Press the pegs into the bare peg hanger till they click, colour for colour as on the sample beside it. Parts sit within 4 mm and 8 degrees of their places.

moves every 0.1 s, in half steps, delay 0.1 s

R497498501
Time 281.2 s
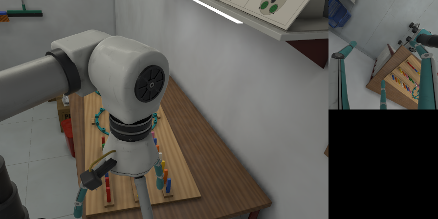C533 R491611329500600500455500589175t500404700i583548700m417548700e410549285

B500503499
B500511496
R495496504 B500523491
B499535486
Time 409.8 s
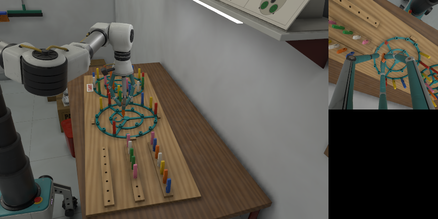C533 R465651491500600500475500597016t500480700i510505699m489504699e430577407

R454498638
R455498636
R460498620e520504600
R466498601
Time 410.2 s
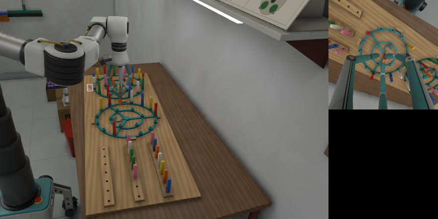C533 R459651513500600499475500597016t500480700i510505699m489504699e436579425

R474498575
R479500555
R486502536
R490502524
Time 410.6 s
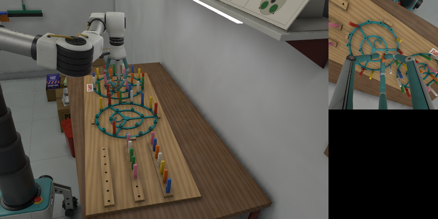C533 R455651527500600500475500597016t500480700i510505699m489504699e438579437

hold
hold
hold
hold
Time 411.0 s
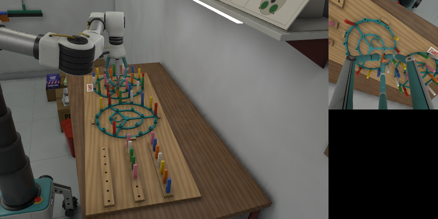C533 R454652530500600500475500597016t500480700i510505699m489504699e438580440

hold
hold
R496498502
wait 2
R496528507495500501500
R495558509491500504500
R495582509
R496586507
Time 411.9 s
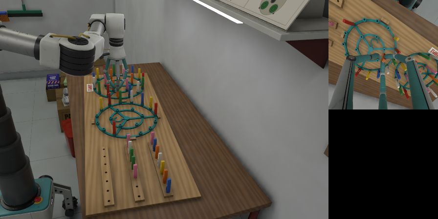C533 R453655530499600498475502597016t500480700i510505699m489504699e438582442

R496572502
R496554500
R497538501
R497530501
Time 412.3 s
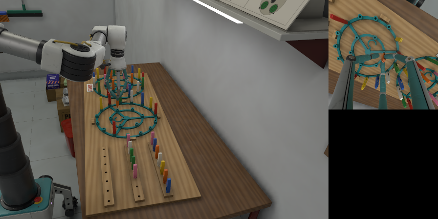C533 R453668531498600496475503597016t500480700i510505699m489504699e437588444

R499520502
R496514502
R496508502
hold
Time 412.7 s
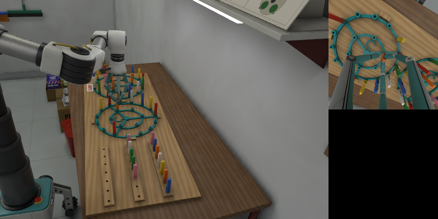C533 R453672531498600496475503597016t500480700i510505699m489504699e436590444

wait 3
Ri497500499m503500499
R497500501i500500501m500500501
Rt500499500i501500500m499501500
Rt500498500i501501500m499501500
Rt500497500i502501499m498501499
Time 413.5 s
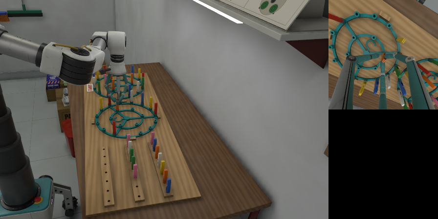C533 R453673531498600496475503597018t500479700i512505700m488505699e436591444

R497494501t500498500m498501500
R497484501t500501500i502502500m498502500e504486500
R498470503t500503500i504504501m496503501
R497464505i504504501m496504501
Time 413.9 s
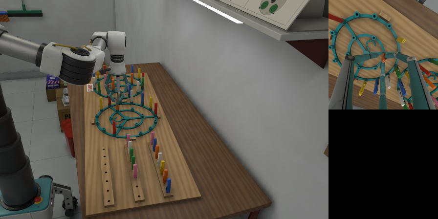C533 R453672531498600496475503597022t500477700i513506699m486506699e436590444

R496462507
R497472505
hold
hold
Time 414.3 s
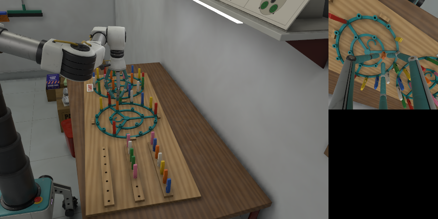C533 R453667532498600496475503597027t500480700i517510700m483510699e437587444

hold
hold
Rt500504501i494497500m506497500
hold
Rt500505501i494497500m506497500
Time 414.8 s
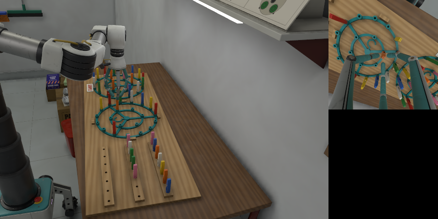C533 R453667532498600496475503597025t500481700i516509700m484509700e437587445

Rt500507499i494496499m506497499
Rt500507499i493496499m507496499
Rt500508499i493496499m507496499
Rt500507499i495497499m505497499
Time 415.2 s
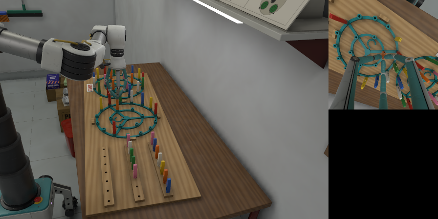C533 R453667532498600496475503597006t500489700i508504699m492505699e437587445

hold
hold
R496502502
R496508502
R497518501
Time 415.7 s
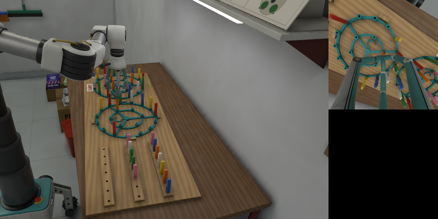C533 R453667532498600496475503597000t500494699i505503699m495503699e437587445

R497526501
R497532501i497499499m504498499
R497540498i498500500m502500500
R497540498i498500500m502500500
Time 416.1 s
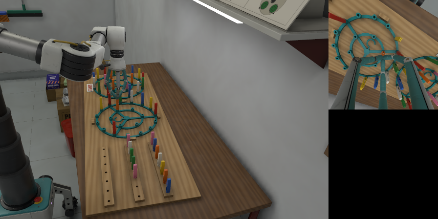C533 R453668532499600497475503597000t500493700i505502698m495502698e437588445

Rt500505498
Rt500508497
Rt500509497
hold
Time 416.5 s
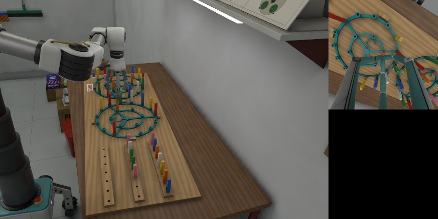C533 R453668532499600497475503597000t500493699i505501696m495501696e437588445

hold
R497506498t500504499i499500501m501500501
R497480494t500499500i500500501m500500501
R506466471i501500500m499500500
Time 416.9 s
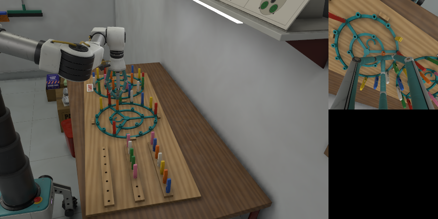C533 R453668532498600496475503597000t500494699i505502697m495502696e437588445

R513456443t500498500i502500500m499500500
R522462406t500491500i508505501m492505501e498472408
R531478379t500488500i511507502m489507502
R539488365i508506502
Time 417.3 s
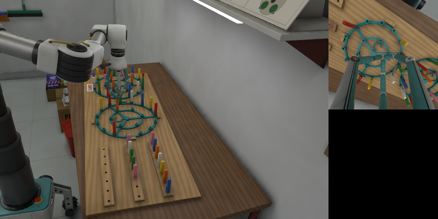C533 R456663522498600496475503597011t500487699i511505698m490505698e437585438

R542494358501500498500i504504501
R540496357m498502501
R540496357
R542498358i501500501e459482388
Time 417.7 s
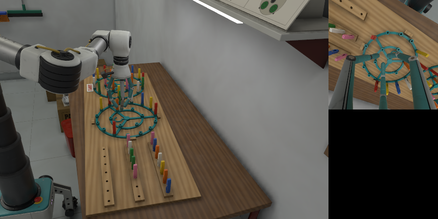C533 R463663499499600497475503597026t500480699i517510699m483510699e433583418

R542498358500500500500e457480396
R542498358i501500500e451478397
R542496358
R542496358501500498500
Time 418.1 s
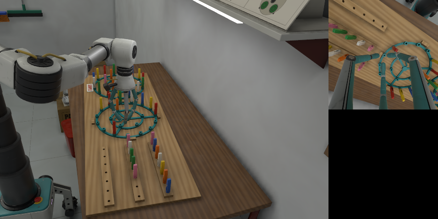C533 R469663476499600497475502597027t500480699i518510700m483510699e426580401

R542496358
R541498355
R540498357501500498500
R540498357
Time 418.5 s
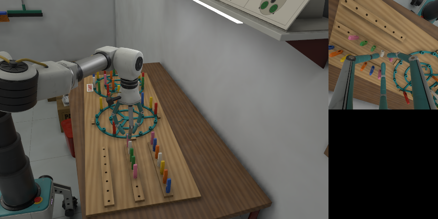C533 R476662453499600498475501597027t500480699i518510699m483510699e418578387

R541500359e454482448
R536504375
R529510399501500498500
R520518430
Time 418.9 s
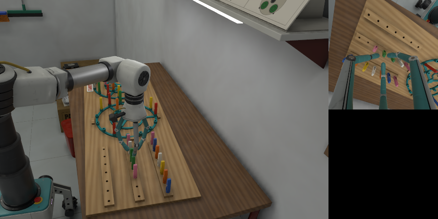C533 R483663431500600499475501597027t500480699i518510699m483510699e410575379

R512522452
R506522474
R501518487
hold
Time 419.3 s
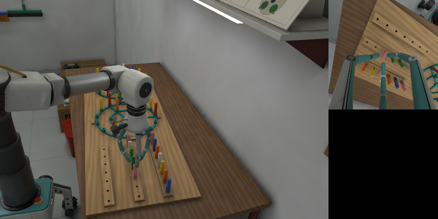C533 R485667423500600500475500597027t500480699i518510699m483510699e408576376

hold
hold
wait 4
R497514501
R496530502502502501500
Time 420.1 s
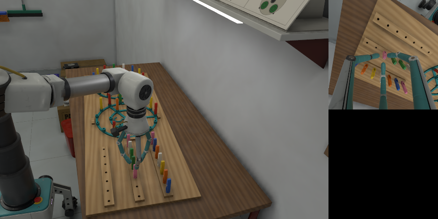C533 R485668423500600499475501597027t500480699i518510699m483510699e408576376

R495538501
R497532501
R497520501
hold
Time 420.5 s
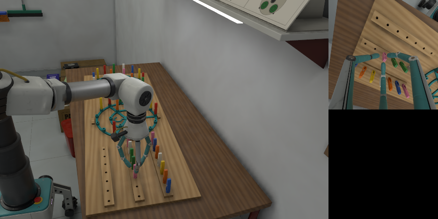C533 R485673423499600500476500597027t500480699i518510699m483510699e408578377

R496502502
hold
hold
Ri496498501m504498501
Ri493496499m507496499
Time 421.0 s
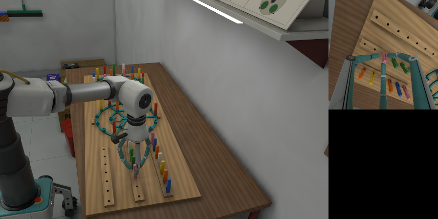C533 R485675423500600500476500597027t500480699i518510699m483510699e408579377

Ri493496498m508495498
Ri492495498m508495498
Ri493496498m507496498
Ri493497499m508496498
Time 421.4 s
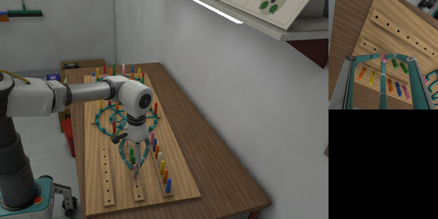C533 R485675423500600500476500597017t500480699i512506698m489506699e408579377

Ri494499499m508498498
Ri494500499
Ri493500498m506500498
hold
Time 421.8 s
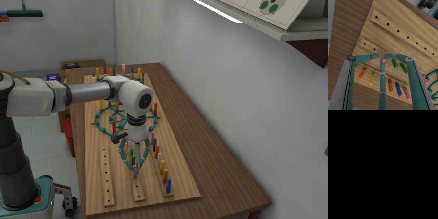C533 R485675423500600500476500597015t500480699i512504699m491503699e408579377

Ri493499498
hold
hold
R497478501
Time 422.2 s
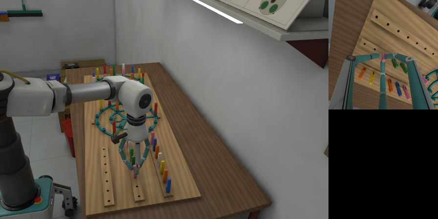C533 R485675423500600500476500597016t500480699i511505699m490504699e408579377

R496456502
R497420505
R496396511498500499500
R493386535
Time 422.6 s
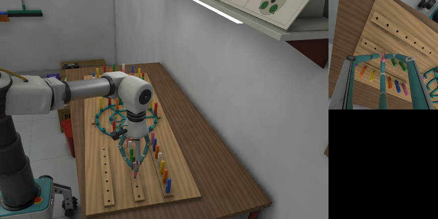C533 R485670423500600500476500597016t500480699i511505699m490504699e407577376

R488396567e516472512
R484424602500500500500e530480527
R480454625e545492545
R479478638e553500556
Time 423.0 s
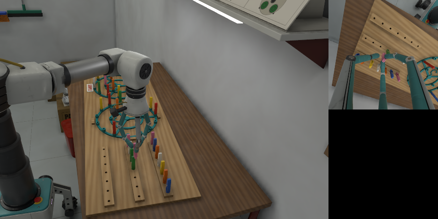C533 R484653431501600500476500597016t500480699i511505699m490504699e409573377

R479490643
R478494645
R478496645
R477498646
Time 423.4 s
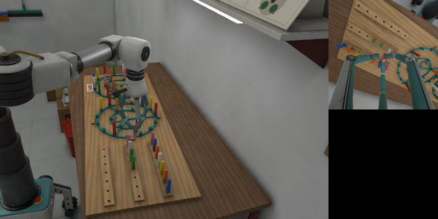C533 R481651453500600500476500597016t500480699i511505699m490504699e418573387

R477498646
R477498646e550508589
R477498646e549504598
R478496645
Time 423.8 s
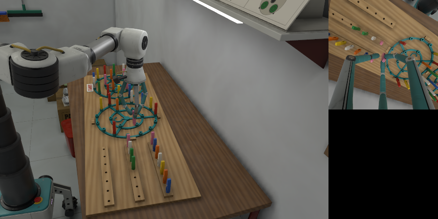C533 R478651477500600500476500597016t500480699i511505699m490504699e427575401

R478498645
R478498645
R478498645
R477498646
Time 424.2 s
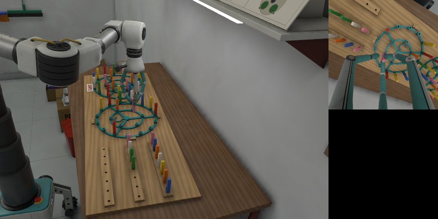C533 R476651500500600500476500597016t500480699i511505699m490504699e434576418

R476498644501498498500e520504621
R479498627e514500608
R482498605e507498590
R486498580
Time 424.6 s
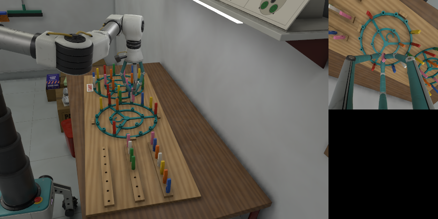C533 R473651522500600499476501597016t500480699i511505699m490504699e438577437

R489498558
R494500538
R495502525
R496502514
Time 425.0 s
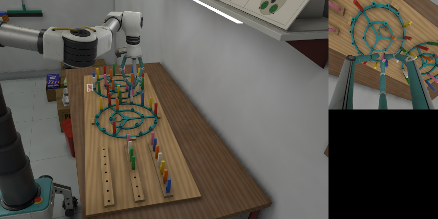C533 R472651533500600500475500597016t500480699i511505699m490504699e439577447

hold
hold
hold
hold
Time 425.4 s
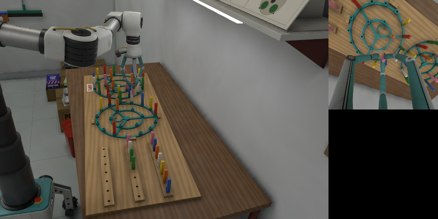C533 R471652535501600500475500597016t500480699i511505699m490504699e439577449

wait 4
R497526505495494504500
R499556509490488508500
R498582511490488508500
R498588508
